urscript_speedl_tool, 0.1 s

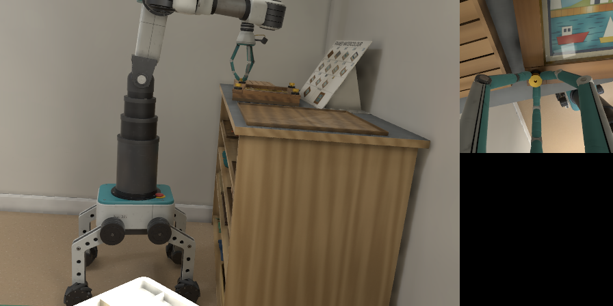R 69 149 2046, 0 100 0, -65 0 -76, 19, tips 0 -17 199, 13 7 199, -14 9 200. Base. Camera 1016, 2 23 97, 100 -8 0

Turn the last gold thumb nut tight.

speedl(in_tool([-0.001, 0.001, 0.005, 0.00, 0.00, -0.23]), a=5)
rq_move(226)
set_thumb([0.000, -0.013, 0.000])
set_index([0.019, 0.004, 0.002])
set_middle([-0.015, 0.013, 0.001])
set_base([0.000, 0.000, 0.00])
